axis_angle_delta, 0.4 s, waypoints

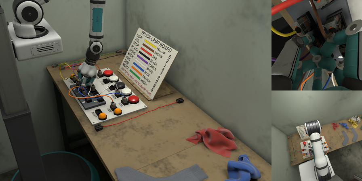R 270 3 65, -35 9 -93, 7 -99 -12, 15, tips 0 -22 151, 24 -9 107, -4 -5 132, -7 16 143, 20 6 93. Base. Camera -132 -1307 894, 42 73 -54, 87 -49 1

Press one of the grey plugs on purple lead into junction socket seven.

position: 0.0 0.0 0.0; rotation: 0.73 -0.26 0.63 0.6; gripper: 0.0; thumb: 0.0 1.4 -0.6; index: 0.1 0.0 0.1; middle: 0.0 -0.1 0.0; ring: 0.4 -1.2 -0.6; little: -0.1 0.0 0.1
base: 0.0 0.0 0.0
